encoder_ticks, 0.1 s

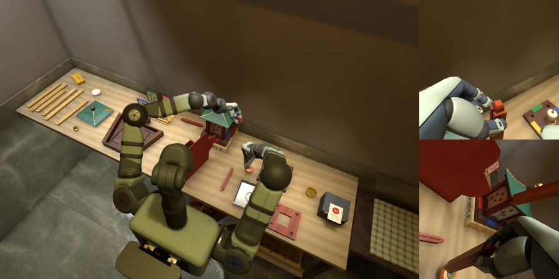R joints 149 3 7 107 -20 -12 -44, 527 -85 211, 10 -4 -99, 59 81 2, 6, tips 13 27 105, 13 54 105, 5 37 60, -8 34 53. L joints 136 22 62 85 37 -20 1, 586 1 371, -5 -59 -81, -100 3 4, 8, tips 12 -23 105, 13 -51 105, 5 -37 60, -8 -34 52. Torso joints 729. Base. Camera -165 -197 1204, 56 25 -79, 45 -89 3
3741,2079,2124,3263,1818,1911,1552,6,13,27,105,13,54,105,5,37,60,-8,34,53,3590,2303,2748,3011,2464,1825,2065,8,12,-23,105,13,-51,105,5,-37,60,-8,-34,52,729,0,0,2048

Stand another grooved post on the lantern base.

3751,2080,2115,3270,1861,1936,1626,0,13,30,103,14,50,104,5,36,60,-8,34,53,3590,2303,2748,3011,2464,1825,2065,0,13,-27,104,14,-47,104,5,-37,60,-9,-34,52,729,0,0,2048
